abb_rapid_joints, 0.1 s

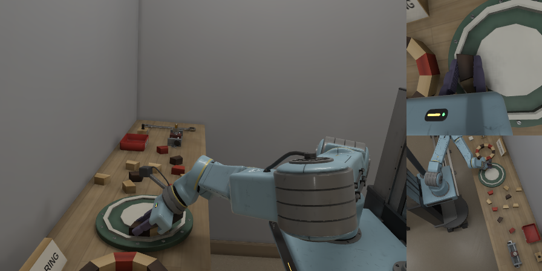R joints -65 78 -75 139 125 76 65, 533 68 888, 75 0 -66, 0 -100 0, 27. Torso joints 536. Camera 426 729 1315, -3 -96 -29, -100 1 8
MoveAbsJ [-65.4,77.7,-74.6,138.9,124.7,76.0,64.8], vmax, fine, tool0;
g_MoveTo 27.0;
Set_torso [535.8];

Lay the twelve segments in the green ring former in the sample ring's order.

g_MoveTo 42.0;
